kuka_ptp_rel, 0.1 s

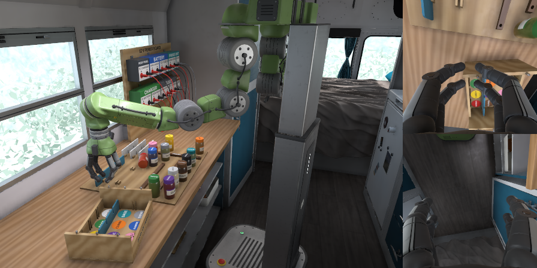R joints 80 -17 78 56 111 158 29, 150 -594 170, 0 0 -100, 100 2 0, 126, tips 18 -74 147, 18 74 147, -18 74 147, -18 -74 147. L joints 49 4 61 43 128 136 102, 394 563 128, 0 1 -100, -93 -38 0, 16, tips 18 16 147, 18 -16 147, -18 -16 147, -18 16 147. Torso joints 705. Base. Camera -350 1139 634, 48 -79 -37, -85 -52 0

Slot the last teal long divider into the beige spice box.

L: PTP_REL {A1 -2.80, A2 0.43, A3 -0.75, A4 0.42, A5 -0.10, A6 0.38, A7 1.91}
L: GRIP(16.7)
